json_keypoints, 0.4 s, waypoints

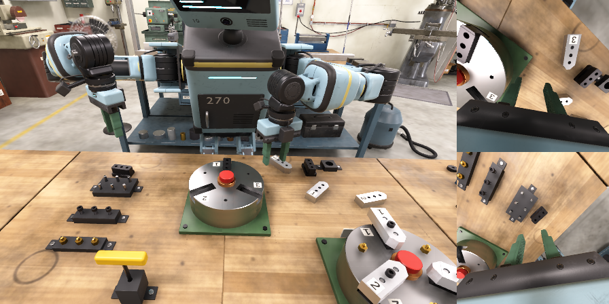R 412 -347 170, 0 0 -100, -70 -72 0, 34. L 467 107 103, 0 -1 -100, -33 94 -1, 45. Base. Camera 1016 -58 480, -84 5 -54, 5 100 2
{"right": {"points": [412.5, -347.0, 290.5, 431.3, -327.7, 170.5, 393.6, -366.2, 170.5]}, "left": {"points": [466.0, 107.3, 222.7, 455.9, 137.3, 102.5, 477.3, 75.8, 102.9]}, "base": [0.0, 0.0, 0.000]}

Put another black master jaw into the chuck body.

{"right": {"points": [412.6, -346.8, 290.7, 431.3, -327.5, 170.7, 393.7, -366.0, 170.7]}, "left": {"points": [397.1, 247.9, 184.1, 398.1, 280.6, 64.1, 394.6, 215.5, 64.1]}, "base": [-0.1, 0.2, 0.000]}
